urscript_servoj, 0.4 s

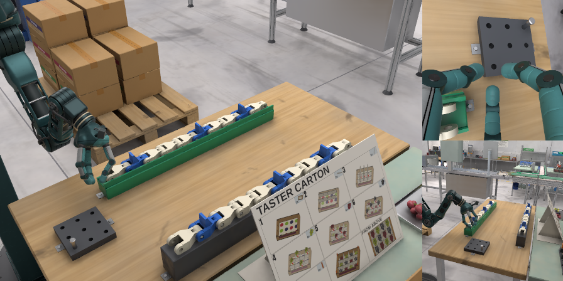R joints 83 27 122 12 -95 119, 110 -512 114, -33 -56 -76, -86 51 0, 26, tips 0 -21 152, 18 11 152, -18 11 152. Torso joints 589. Base. Camera -152 -1472 921, 46 66 -59, 80 -60 -4
servoj([1.4416, 0.4655, 2.1325, 0.2027, -1.6621, 2.0845])
rq_move(211)
set_thumb([0.000, -0.021, 0.152])
set_index([0.018, 0.011, 0.152])
set_middle([-0.018, 0.011, 0.152])
set_torso([0.589])
set_base([0.000, 0.000, 0.0000])

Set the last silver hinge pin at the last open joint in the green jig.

servoj([1.5762, 0.6500, 1.8347, 0.2870, -1.6602, 2.2565])
set_index([0.019, 0.010, 0.152])
set_middle([-0.019, 0.010, 0.152])
set_base([0.000, 0.000, 0.0002])
